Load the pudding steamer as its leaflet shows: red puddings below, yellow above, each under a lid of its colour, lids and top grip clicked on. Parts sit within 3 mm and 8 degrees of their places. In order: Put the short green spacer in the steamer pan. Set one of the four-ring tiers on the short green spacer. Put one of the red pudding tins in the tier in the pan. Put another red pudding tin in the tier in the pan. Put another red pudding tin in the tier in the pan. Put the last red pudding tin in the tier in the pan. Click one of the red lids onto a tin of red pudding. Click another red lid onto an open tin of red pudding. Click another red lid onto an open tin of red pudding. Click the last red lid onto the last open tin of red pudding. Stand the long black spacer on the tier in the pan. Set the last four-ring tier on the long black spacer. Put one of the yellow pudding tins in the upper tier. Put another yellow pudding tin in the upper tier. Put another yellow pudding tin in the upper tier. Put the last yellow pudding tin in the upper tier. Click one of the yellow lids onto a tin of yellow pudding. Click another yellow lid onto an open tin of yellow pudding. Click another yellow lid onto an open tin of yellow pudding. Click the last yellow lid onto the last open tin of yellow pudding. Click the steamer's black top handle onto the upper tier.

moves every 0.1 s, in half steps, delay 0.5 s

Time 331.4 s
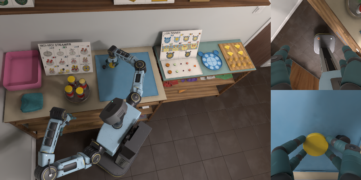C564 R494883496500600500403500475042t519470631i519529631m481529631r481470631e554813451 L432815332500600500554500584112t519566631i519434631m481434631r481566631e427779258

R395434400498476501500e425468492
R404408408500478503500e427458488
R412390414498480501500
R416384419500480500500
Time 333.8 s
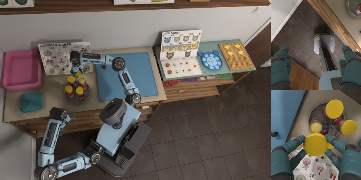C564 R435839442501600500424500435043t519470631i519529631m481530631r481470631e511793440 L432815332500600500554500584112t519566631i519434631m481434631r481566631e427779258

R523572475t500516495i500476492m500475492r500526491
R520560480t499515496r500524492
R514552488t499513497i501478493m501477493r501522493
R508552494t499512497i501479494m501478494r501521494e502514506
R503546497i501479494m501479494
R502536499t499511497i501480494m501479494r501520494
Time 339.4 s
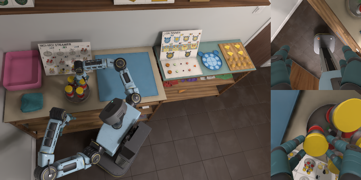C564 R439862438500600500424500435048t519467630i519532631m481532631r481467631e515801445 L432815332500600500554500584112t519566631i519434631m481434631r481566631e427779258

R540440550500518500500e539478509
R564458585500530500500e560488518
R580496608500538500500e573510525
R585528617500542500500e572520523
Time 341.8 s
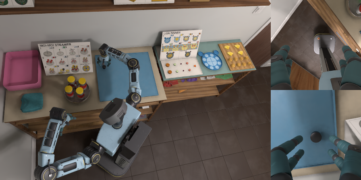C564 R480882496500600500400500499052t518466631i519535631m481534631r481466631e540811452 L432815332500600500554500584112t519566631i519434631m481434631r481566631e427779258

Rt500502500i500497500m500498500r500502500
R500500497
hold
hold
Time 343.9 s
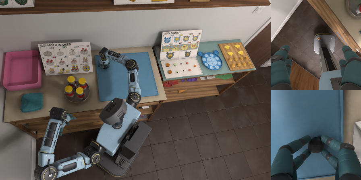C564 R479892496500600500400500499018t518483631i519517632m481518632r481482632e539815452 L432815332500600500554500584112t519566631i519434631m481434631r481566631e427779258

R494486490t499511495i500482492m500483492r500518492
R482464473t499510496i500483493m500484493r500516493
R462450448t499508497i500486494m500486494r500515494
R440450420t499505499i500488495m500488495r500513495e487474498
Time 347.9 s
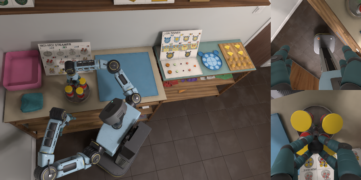C564 R427850428500600500400500499009t520487630i519513630m481513630r481486631e503795436 L432815332500600500554500584112t519566631i519434631m481434631r481566631e427779258

R502522499
R502518499
R503518500
R503520500
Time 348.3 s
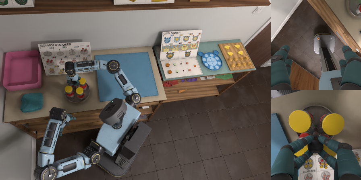C564 R426853428500600500400500499009t520487630i519513630m481513630r481486631e503796436 L432815332500600500554500584112t519566631i519434631m481434631r481566631e427779258

R503524500
Rt499505498i500490496m500492497
R501522502m500490496r500511496
Rt499506498i500488495m500488495r500512495
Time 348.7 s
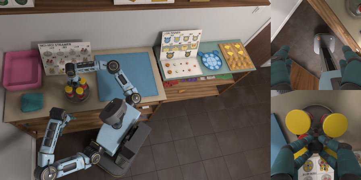C564 R426856428500600500400500499009t520487630i519513630m481513630r481486630e503798437 L432815331500600500554500584112t519566631i519434631m481434631r481566631e427779258

Rt499508497i500486494m500486494r500515494
Rt499509497i500484493m500484493r500517493
R501518502t499510496i500482492m500483492r500519492
R501510502t499511496m500482492
R503502500
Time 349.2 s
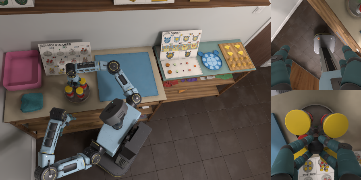C564 R427857428500600500400500500008t520488629i519512630m481513629r481486630e502798437 L432815331500600500554500584112t519566631i519434631m481434631r481566631e427779258

R503500500i500482491
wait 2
Rt499510496i500483492m500484493r500518492
Rt499509496i500484493r500517493
Rt499507497i500488495m500488495r500513495
Rt500502499i500496498m500496498r500504498
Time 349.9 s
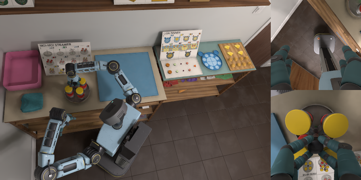C564 R426857428500600500400500499008t520488629i519512630m481512629r481486630e503798437 L432815332500600500554500584112t519566631i519434631m481434631r481566631e427779258

Rt500499500i500501500m500501500r500499500
Rt500497500i500503500m500503500r500497500
Rt500495500i500505500m500505500r500495500
Rt499485501i500515501m500515501r500485501
Rt499482501i500517501m500517501r500483501
Rt499488501i500513501m500512501r500488501
R502498499t499496501i500505501m500505501r500496501
Rm500500501
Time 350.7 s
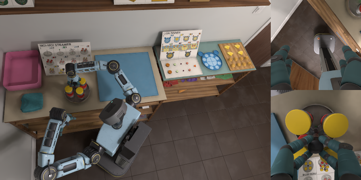C564 R427856428500600500400500499012t520486629i519514630m481515630r481485630e503798437 L432815332500600500554500584112t519566631i519434631m481434631r481566631e427779258

R503494500i500499500m500499500e499490496
R512468498t500501500r500501500
R527438498500502500500
R566424497500506500500
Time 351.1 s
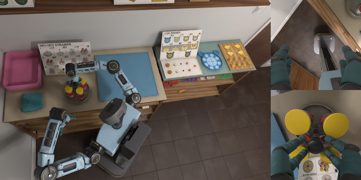C564 R427857428500600500400500499044t519470630i519530631m481530631r481470631e503798437 L432815332500600500554500584112t519566631i519434631m481434631r481566631e427779258

R605428498500512500500
R638440499500516500500
R649452500500516500500e630484542
R636464500499514498500e618492531
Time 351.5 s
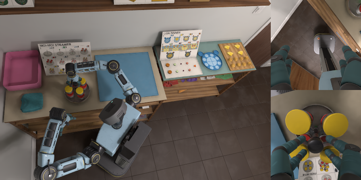C564 R427854428500600500400500499042t519471631i519529631m481529631r481470632e504795437 L432815332500600500554500584112t519566631i519434631m481434631r481566631e427779258

R611472498499512496500
R570484496499508496500
hold
hold
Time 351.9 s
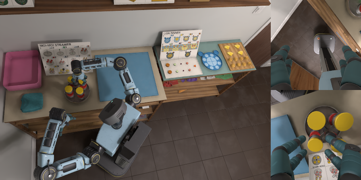C564 R444842428499600501400499506042t519471631i519529631m481529631r481471631e523791445 L432815331500600500554500584112t519566631i519434631m481434631r481566631e427779258

hold
hold
hold
R503498500
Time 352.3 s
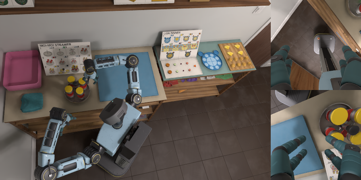C564 R462838428499600501401499513042t519471631i519529631m481529631r481471631e536791447 L432815332500600500554500584112t519566631i519434631m481434631r481566631e427779258

hold
hold
hold
hold
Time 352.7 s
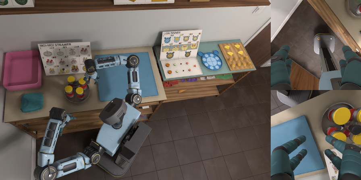C564 R462838428500600500401500513042t519471631i519529631m481529631r481471631e536791447 L432815332500600500554500584112t519566631i519434631m481434631r481566631e427779258

hold
hold
hold
hold
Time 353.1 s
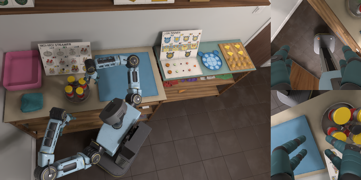C564 R462838428500600500401500513042t519471631i519529631m481529631r481471631e536791447 L432815332500600500554500584112t519566631i519434631m481434631r481566631e427779258

hold
hold
hold
hold
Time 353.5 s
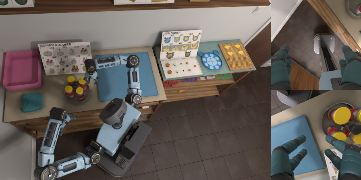C564 R462838428500600500401500513042t519471631i519529631m481529631r481471631e536791447 L432815332500600500554500584112t519566631i519434631m481434631r481566631e427779258

done
